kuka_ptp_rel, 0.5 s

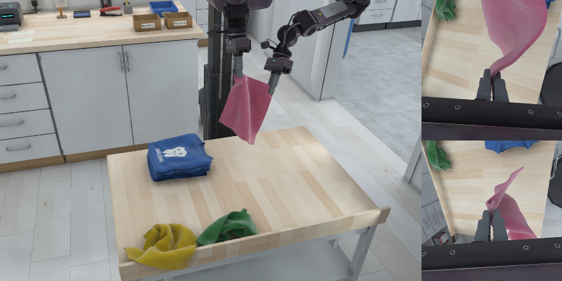R joints 105 42 -113 125 -71 -17 83, 439 -147 1144, 33 -2 -94, -94 4 -33, 4. L joints 53 41 -83 116 -43 -40 -131, 426 -11 1054, 38 -43 -82, -92 -14 -36, 3. Torso joints 943. Base. Camera 1580 -641 1713, -78 27 -56, 32 95 2

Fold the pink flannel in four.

R: PTP_REL {A1 -4.60, A2 -4.27, A3 -1.63, A4 -0.49, A5 1.49, A6 -2.76, A7 3.67}
R: GRIP(0.0)
L: PTP_REL {A1 6.22, A2 -2.95, A3 1.50, A4 0.93, A5 -26.27, A6 0.33, A7 16.17}
L: GRIP(0.0)
